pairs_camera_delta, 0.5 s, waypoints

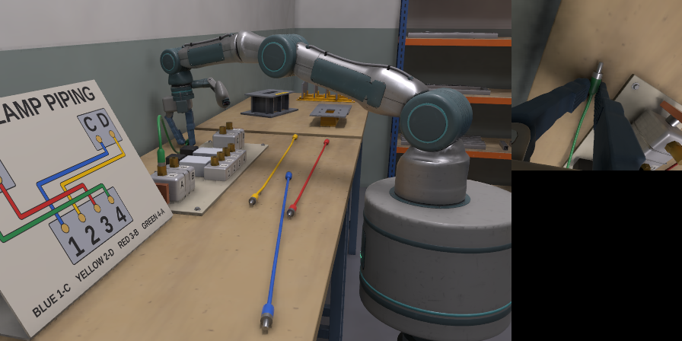R -204 -87 1574, 11 96 27, 99 -11 -3, 13. Base. Camera 374, 0 -96 -28

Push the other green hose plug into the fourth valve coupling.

position x=+80 y=-81 z=-96 rotation rx=-24.3 ry=+5.6 rz=+15.1 grip=-13 | base forward=+0 left=+0 turn_left=+0.0
